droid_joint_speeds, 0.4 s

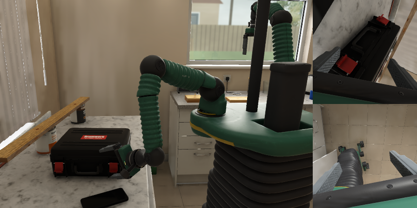R joints 6 11 -12 70 2 100 -18, 435 -304 525, 0 0 -100, 0 -100 0, 110. L joints 101 64 -19 113 103 82 -75, 86 645 104, 76 51 -41, 28 32 91, 109. Torso joints 809. Base. Camera -849 760 610, 91 -31 -26, -32 -95 1

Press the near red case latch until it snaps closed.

[0.00, 0.00, 0.00, 0.00, 0.00, 0.00, 0.00, 0.00, 0.16, 0.20, 0.14, -0.08, 0.15, 0.03, 0.43, 0.01, 0.000, 0.000, 0.000, 0.000]
